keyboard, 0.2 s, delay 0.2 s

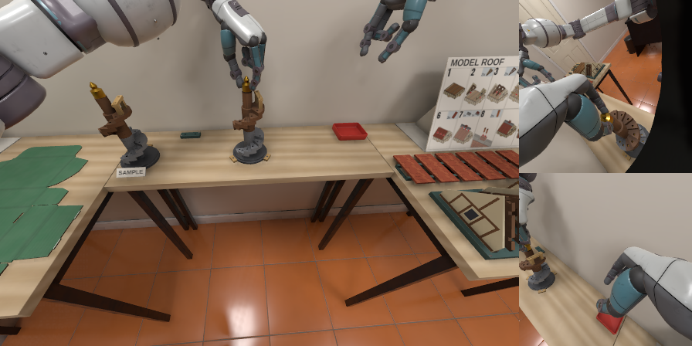R 303 127 553, -27 96 -12, -40 0 92, 22, tips 21 28 153, 23 88 155, 9 54 93. L -34 186 503, 3 100 -2, -87 3 50, 9, tips 21 -37 153, 24 -78 154, 9 -55 79. Base. Camera 432, 0 73 68, 100 0 0

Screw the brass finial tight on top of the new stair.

L> a2 f1 w1 q1 x2 thumb -2 12 3 index -1 -10 2
